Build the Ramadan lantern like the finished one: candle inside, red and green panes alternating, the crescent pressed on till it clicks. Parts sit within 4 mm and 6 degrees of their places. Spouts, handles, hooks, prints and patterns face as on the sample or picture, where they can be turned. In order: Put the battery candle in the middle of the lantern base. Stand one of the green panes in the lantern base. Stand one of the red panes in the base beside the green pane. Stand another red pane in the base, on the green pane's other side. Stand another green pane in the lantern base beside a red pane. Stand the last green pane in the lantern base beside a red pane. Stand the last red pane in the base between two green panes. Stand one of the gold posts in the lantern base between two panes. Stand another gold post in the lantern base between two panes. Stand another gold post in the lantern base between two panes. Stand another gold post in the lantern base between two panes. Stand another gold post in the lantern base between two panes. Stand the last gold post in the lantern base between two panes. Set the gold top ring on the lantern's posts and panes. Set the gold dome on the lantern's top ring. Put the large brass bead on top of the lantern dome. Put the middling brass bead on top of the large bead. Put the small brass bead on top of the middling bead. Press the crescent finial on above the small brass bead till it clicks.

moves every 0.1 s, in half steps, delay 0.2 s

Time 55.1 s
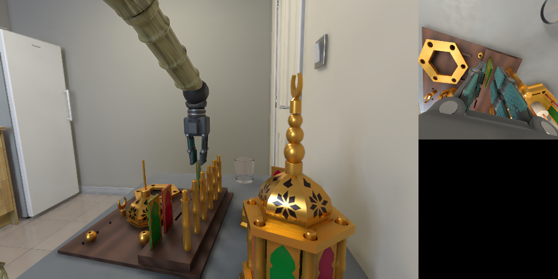C509 R487551438499600499597500475022e443435343

hold
hold
R498500499498500499478
hold
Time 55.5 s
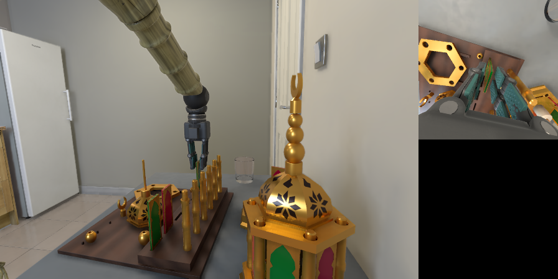C509 R487554438500600499597500475022e443436344

hold
hold
hold
hold
hold
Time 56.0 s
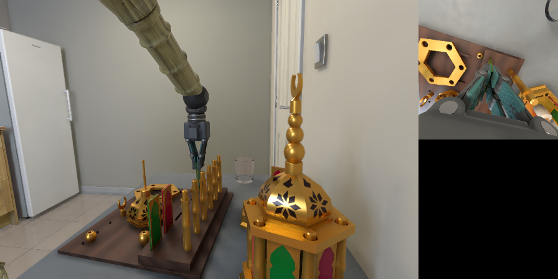C509 R487554438500600499597500475004e443435344

hold
R500482500
R500462500500502500500e496488486
R500440500500504500500e491476484
R500428500500508500500e483466488
R499412502500514500500e477458488
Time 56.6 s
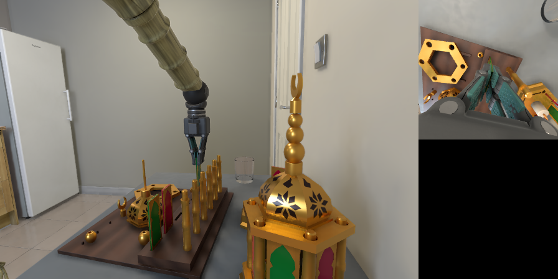C509 R487546438500600499597500474004e442432342

R497400501500516500500
R503394499500516500500
R510398495500518500500
R527414484499522502500e484474484
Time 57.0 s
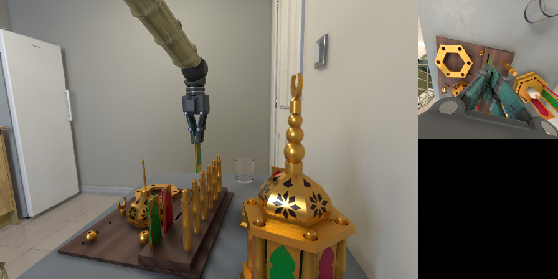C509 R487525438500600499593499463004e436422339

R543434473499526502500e493488483
R557464465500530500500e500498487
R565486459500532500500
R575500454500534500500
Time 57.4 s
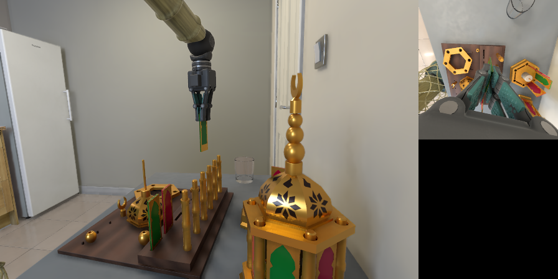C509 R496511432499600499584500446004e434418336

R586510449498534499500
R589514446498534499500
R586514448501534498500e524532493
R576518452501534498500e522532493
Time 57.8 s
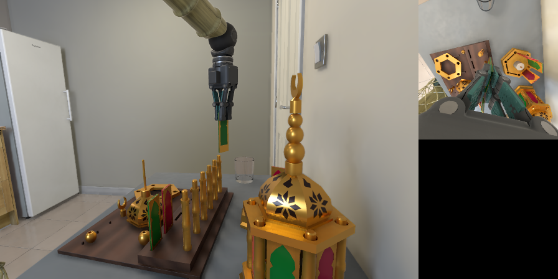C509 R514512421498600499567500426004e437423335

R566526457499534497500e521532501
R554544466499530497500
R545562473498522499500
R532580481500516500500
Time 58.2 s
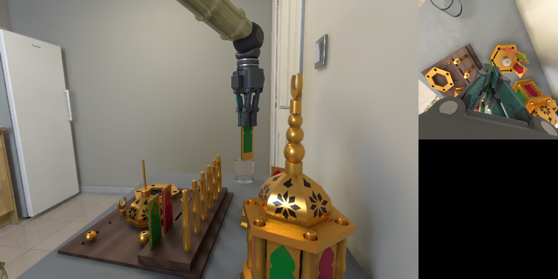C509 R529519412499600499546500411004e442431335

R518592490501514498500
R506586496501510498500
R500570500498508499500e516534503
R499548502500506500500e510524501
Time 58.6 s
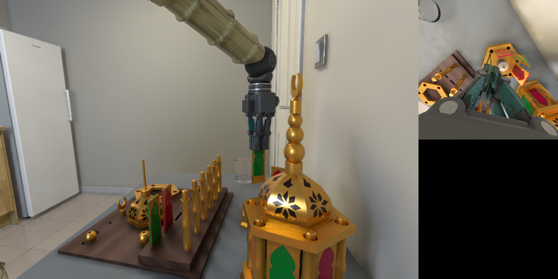C509 R534538409499600499537500407004e447440337

R500532500e504512501
R498512499501502498500e502502501
R497502501
hold
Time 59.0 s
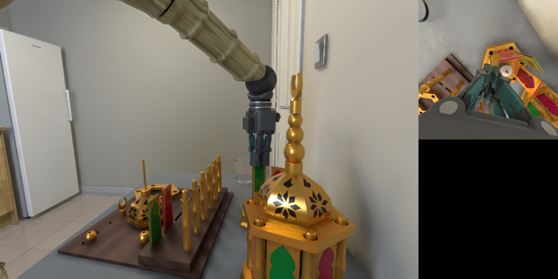C509 R534545409499600499534499406004e449443337

hold
R500504500
R498508499
R498516499
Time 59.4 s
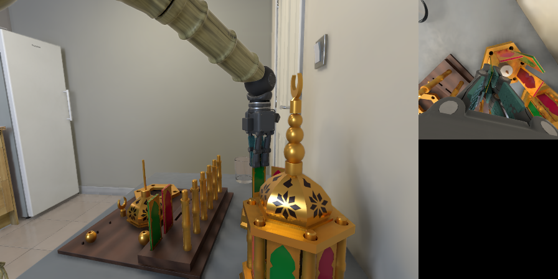C509 R534546409499600499533499406004e449444337

R500522500
R500526500
R500524500
R498514499
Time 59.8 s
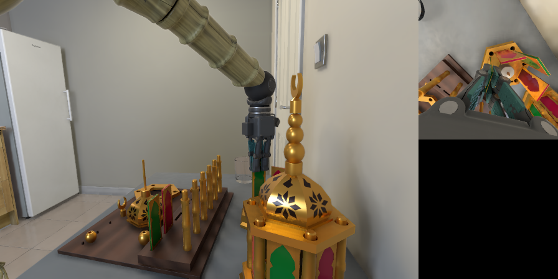C509 R534550409499600499534499406004e449446338

hold
hold
hold
R499500502500500500510
